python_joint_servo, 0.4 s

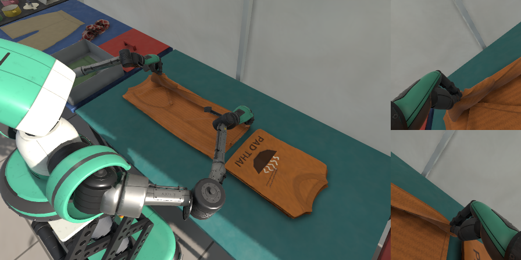R joints 64 46 -67 84 22 -43 57, 696 -240 68, 36 -1 -93, 93 -1 36, 0, tips 15 40 124, 22 51 126, 5 50 126, -12 47 122, -27 49 109. L joints 60 53 -52 100 35 -60 45, 638 248 138, 26 1 -97, -97 -1 -26, 0, tips 13 -44 124, 22 -48 125, 5 -53 126, -13 -47 122, -28 -49 109. Torso joints 239. Base. Camera 34 -604 902, 44 45 -77, 67 -74 -5
right.servo_j([1.123, 0.798, -1.162, 1.458, 0.387, -0.747, 0.986])
right.gripper.move(0.000)
right.move_thumb(0.015, 0.040, 0.124)
right.move_index(0.022, 0.051, 0.126)
right.move_middle(0.005, 0.050, 0.126)
right.move_ring(-0.012, 0.047, 0.122)
right.move_little(-0.027, 0.049, 0.109)
left.servo_j([1.055, 0.924, -0.915, 1.748, 0.608, -1.045, 0.791])
left.gripper.move(0.000)
left.move_thumb(0.013, -0.044, 0.124)
left.move_index(0.022, -0.048, 0.125)
left.move_middle(0.005, -0.053, 0.126)
left.move_ring(-0.013, -0.047, 0.122)
left.move_little(-0.028, -0.049, 0.109)
torso.move(0.239)
base.move(0.000, 0.000, 0.000)

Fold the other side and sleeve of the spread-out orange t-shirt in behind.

right.servo_j([1.011, 0.844, -1.123, 1.548, 0.175, -0.704, 1.137])
right.move_thumb(0.021, 0.083, 0.098)
right.move_index(0.018, 0.023, 0.111)
right.move_middle(0.005, 0.036, 0.118)
right.move_ring(-0.012, 0.048, 0.122)
left.servo_j([0.870, 1.059, -0.923, 1.946, 0.358, -0.932, 1.031])
left.move_thumb(0.021, -0.084, 0.098)
left.move_index(0.018, -0.023, 0.111)
left.move_middle(0.005, -0.037, 0.118)
